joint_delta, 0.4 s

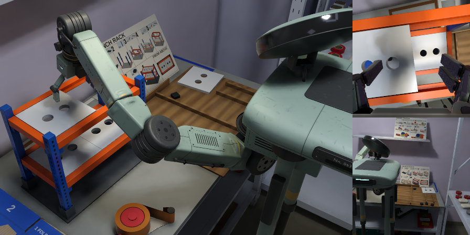R joints -66 116 65 72 72 105 -6, 751 201 355, 25 -6 -97, -20 -98 0, 111. Torso joints 617. Base. Camera -35 839 1043, 42 -65 -63, -83 -56 2

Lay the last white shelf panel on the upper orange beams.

R553481448566466492562500
